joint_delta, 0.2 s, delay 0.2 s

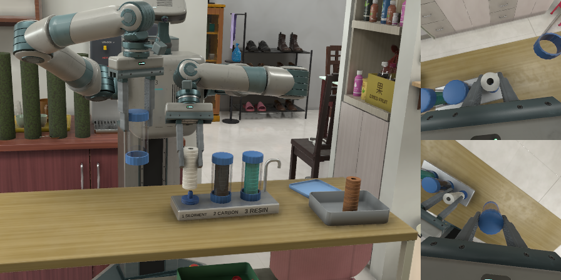R joints 119 36 -98 81 -68 102 -150, 644 -247 277, 0 0 -100, 29 -96 0, 57. L joints 98 9 -84 105 -113 90 82, 627 -93 151, 52 -12 -84, -23 -97 0, 38. Torso joints 623. Camera 1900 -567 607, -89 37 -28, 37 93 4

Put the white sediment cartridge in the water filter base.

R500500500500500500500490 L493502495505492497504490
